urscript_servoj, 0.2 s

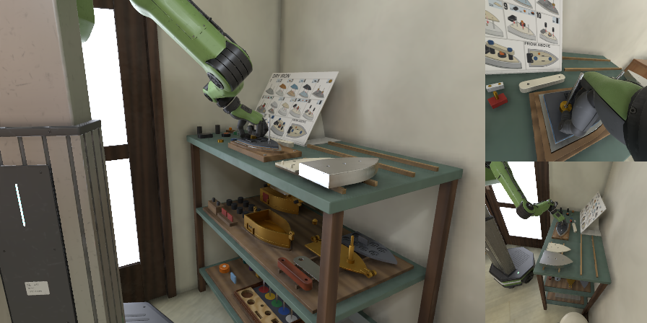R joints -20 46 107 -88 125, 337 -503 836, 28 -12 -95, -24 -97 5, 9, tips 16 29 106, 18 63 107, 6 43 69, -10 40 60. Torso joints 761. Base. Camera -768 -403 1050, 96 -5 -26, -5 -100 -1
servoj([-0.3465, 0.8022, 1.8616, -1.5327, 2.1860])
rq_move(230)
set_thumb([0.016, 0.029, 0.106])
set_index([0.018, 0.063, 0.107])
set_middle([0.006, 0.043, 0.069])
set_ring([-0.010, 0.040, 0.060])
set_torso([0.761])
set_base([0.000, 0.000, 0.0000])

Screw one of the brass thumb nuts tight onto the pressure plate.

servoj([-0.1369, 0.6945, 1.7306, -1.8159, 2.3366])
rq_move(255)
set_thumb([0.018, 0.033, 0.104])
set_index([0.019, 0.058, 0.105])
set_middle([0.006, 0.043, 0.066])
set_ring([-0.010, 0.041, 0.058])
set_base([0.000, 0.000, -0.0002])
